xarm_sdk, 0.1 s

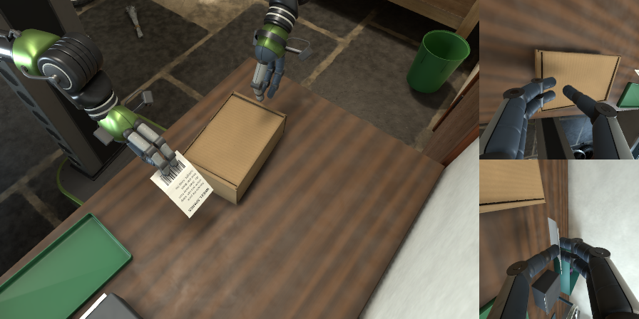R 509 -169 176, 87 -4 -49, 49 -2 87, 0, tips 0 -7 144, 12 7 146, -12 6 146. L 565 109 151, 7 -31 -95, -1 -95 31, 10, tips 0 14 145, 12 -13 147, -12 -12 146. Base. Camera 799 -376 745, -27 44 -86, 85 53 1
right.set_servo_cartesian([509.1, -169.3, 175.9, 119.3, 0.4, 87.4])
right.set_gripper_position(0)
right.move_thumb(0.0, -6.6, 144.0)
right.move_index(11.5, 7.1, 145.8)
right.move_middle(-11.5, 6.0, 146.4)
left.set_servo_cartesian([564.5, 109.2, 151.3, 161.7, -4.0, 0.8])
left.set_gripper_position(67)
left.move_thumb(0.0, 14.2, 145.2)
left.move_index(11.5, -13.2, 146.8)
left.move_middle(-11.5, -12.3, 146.2)
base.move(0.0, 0.0, 0.0)

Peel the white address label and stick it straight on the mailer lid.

right.set_servo_cartesian([521.9, -99.2, 178.2, 119.6, 0.0, 88.9])
right.set_gripper_position(1)
right.move_thumb(0.0, -0.1, 141.0)
right.move_index(11.5, 1.1, 143.1)
right.move_middle(-11.5, -1.0, 143.4)
left.set_servo_cartesian([564.3, 109.3, 151.3, 161.6, -4.0, 0.8])
left.set_gripper_position(69)
left.move_thumb(0.0, 14.5, 145.3)
left.move_index(11.5, -13.6, 146.4)
left.move_middle(-11.5, -12.7, 146.4)
base.move(0.0, 0.1, 0.0)
